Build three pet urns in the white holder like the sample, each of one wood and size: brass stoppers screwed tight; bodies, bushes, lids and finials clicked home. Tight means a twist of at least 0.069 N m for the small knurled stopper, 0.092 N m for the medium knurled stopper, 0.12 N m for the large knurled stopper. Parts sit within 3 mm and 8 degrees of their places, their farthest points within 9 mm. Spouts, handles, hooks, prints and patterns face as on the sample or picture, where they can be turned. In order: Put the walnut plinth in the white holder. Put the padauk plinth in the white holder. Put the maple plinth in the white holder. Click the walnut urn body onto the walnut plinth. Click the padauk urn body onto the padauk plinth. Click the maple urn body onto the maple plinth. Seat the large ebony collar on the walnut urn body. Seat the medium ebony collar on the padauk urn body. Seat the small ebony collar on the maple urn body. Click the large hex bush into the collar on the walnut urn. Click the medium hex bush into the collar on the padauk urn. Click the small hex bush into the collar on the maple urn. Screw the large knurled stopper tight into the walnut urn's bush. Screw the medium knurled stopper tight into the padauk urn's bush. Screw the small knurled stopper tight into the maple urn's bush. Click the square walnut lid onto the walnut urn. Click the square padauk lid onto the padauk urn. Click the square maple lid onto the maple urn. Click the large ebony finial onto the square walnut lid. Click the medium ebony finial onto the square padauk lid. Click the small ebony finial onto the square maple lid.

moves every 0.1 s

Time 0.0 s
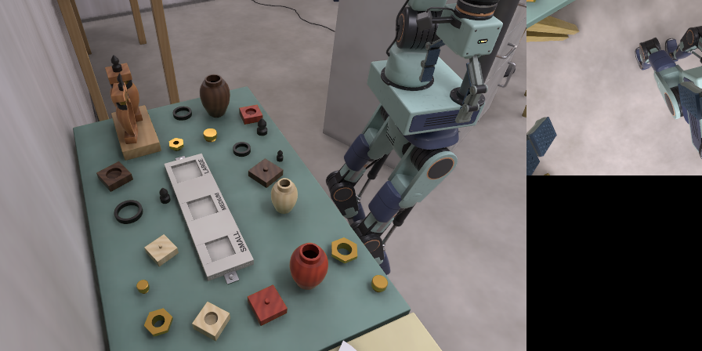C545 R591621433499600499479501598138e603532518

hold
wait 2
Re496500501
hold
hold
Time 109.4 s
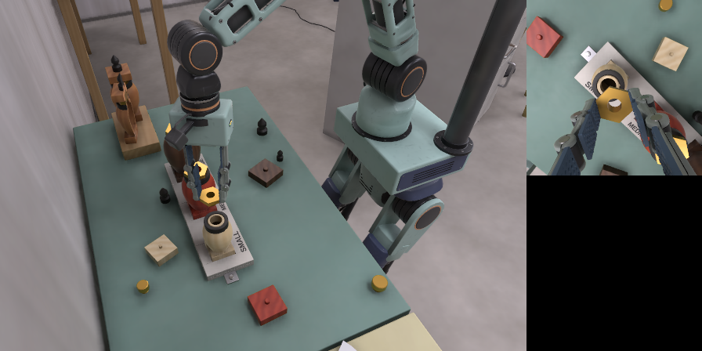C545 R474643389499599490401500511037e543540441

R504513488
R502508497
hold
hold
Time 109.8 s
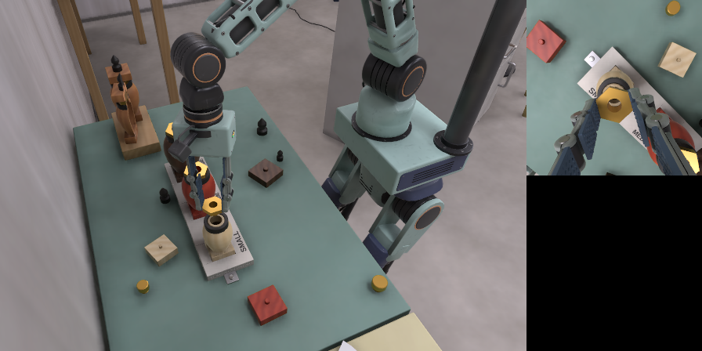C545 R474646387499599489401500511037e542541439

R500500500
R500502500
R500508499
R501514499500499500500
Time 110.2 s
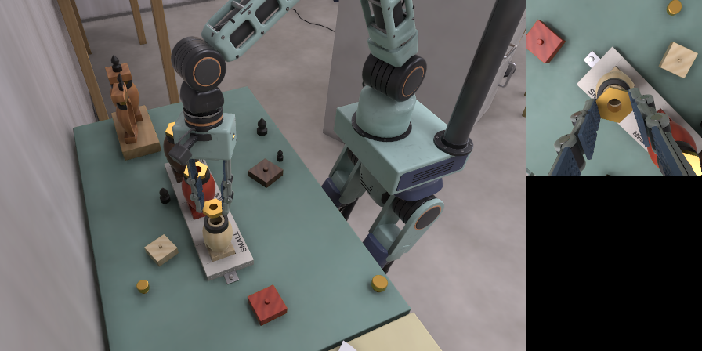C545 R474648387499599490401500511037e542541438

R500516499
R500513500
R500511500
R500511500
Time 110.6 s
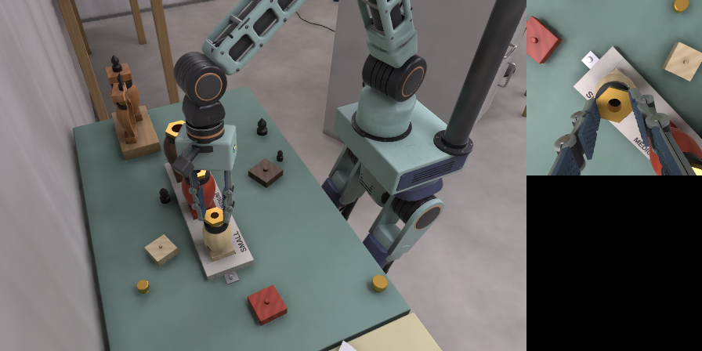C545 R475653387499599489401500510037e540542437

R500511500
R500509500
R500509500
hold
hold
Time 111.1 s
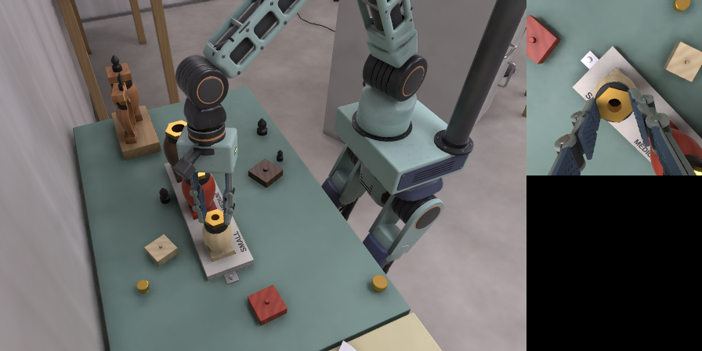C545 R475655387499599489401500510037e539543436

R499505500
R499502500500500500513
R499501500
hold
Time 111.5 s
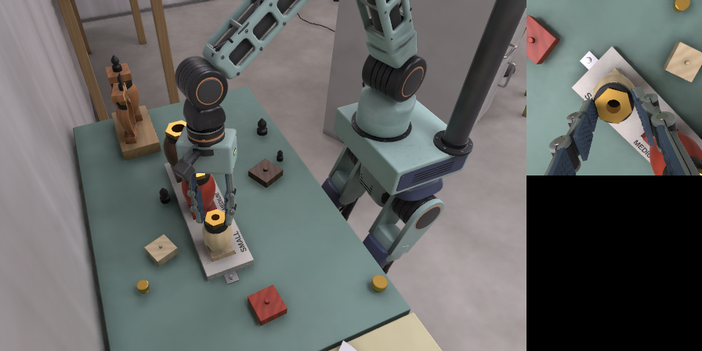C545 R474655387499599489401500510050e539543437

hold
hold
hold
R501490502500500500509
R502482505
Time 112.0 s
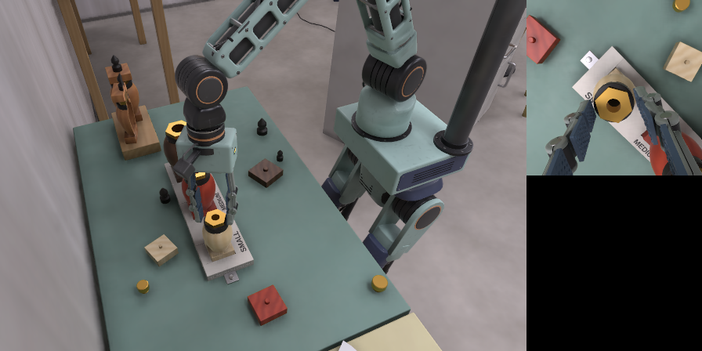C545 R475654387499599489401500510052e540542437

R506485516
R510493528501498499500
R513500539501495499500
R516506546501493500500
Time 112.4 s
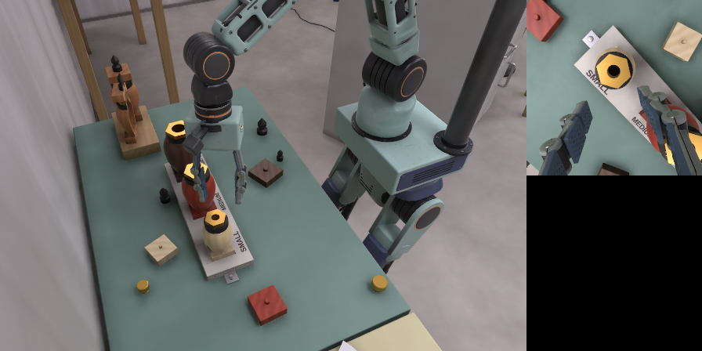C545 R478650398499599490400500507059e546538444

R517508550502491500500
R515508550502489500500
R511508551502489499500
R508508552502489499500
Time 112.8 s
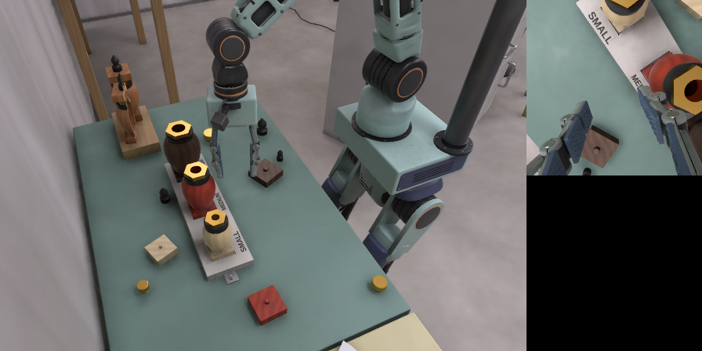C545 R484653420500600492400500492059e552535453

R504508552502489500500
R500509552503489500500
R494509552503489500500
R489509551502488500500
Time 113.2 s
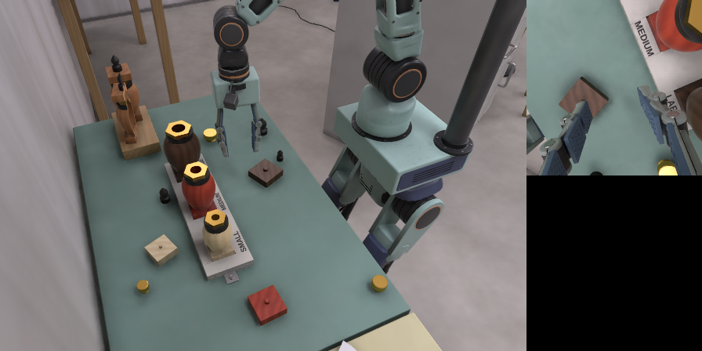C545 R484657443502600495403500475059e553534457

R484509551502488501500
R480508548502489501500
R476508546503489501500
R473509545503489501500
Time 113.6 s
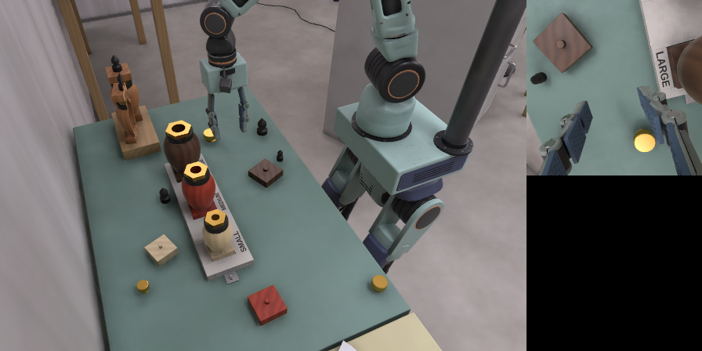C545 R476661464502600498409500459059e544537460

R472508545502489501500
R472509544501490501500
R476514537501493502500e472514508
R480519529501496502500
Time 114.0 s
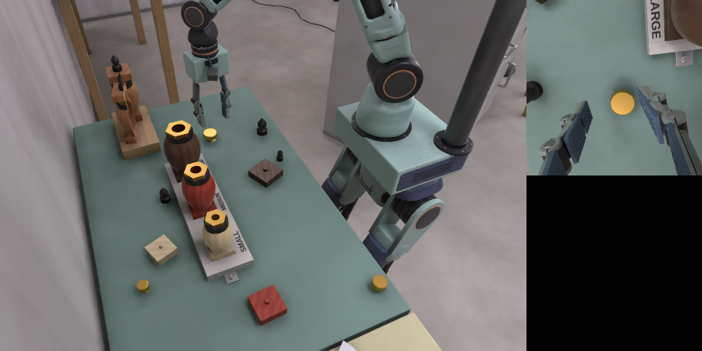C545 R465664481501600499415501447059e531542464

R488520516
R495517507
R499510501501500501500
hold
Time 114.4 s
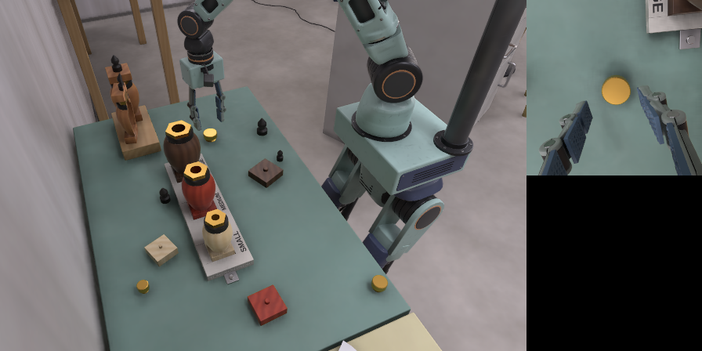C545 R461672488500600500417500445059e524546466

R501500499
hold
hold
hold
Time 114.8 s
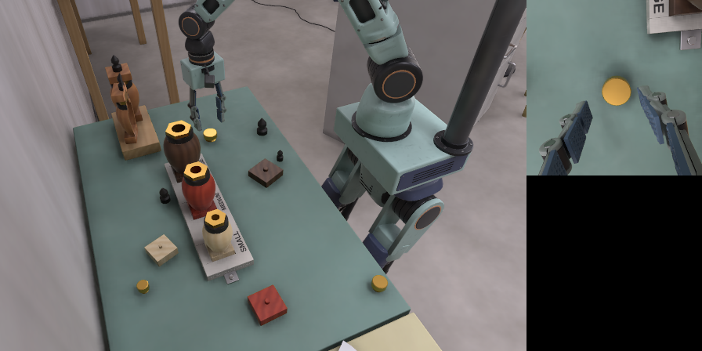C545 R461672487500600500417500445059e525546466

R500505498
R500511496
R499516496
R499517497
